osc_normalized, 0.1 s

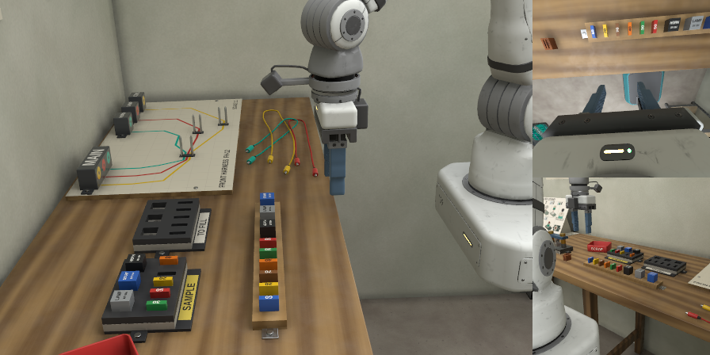R 420 215 196, 0 0 -100, -1 -100 0, 57. Camera 533 1019 558, -2 -91 -41, -100 3 -4

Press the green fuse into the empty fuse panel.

[0.113, -0.082, -0.067, 0.002, -0.004, -0.004, 0.60]
